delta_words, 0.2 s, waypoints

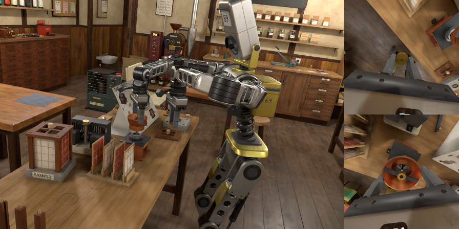R -110 473 1264, 0 100 0, -38 0 93, 95. L 53 420 1109, 0 100 0, -36 0 93, 32. Base. Camera 663, 4 33 94, 99 -11 0

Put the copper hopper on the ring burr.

R down 21 away 2 tipaway 0 close 6 L right 0 close 10 B500500500
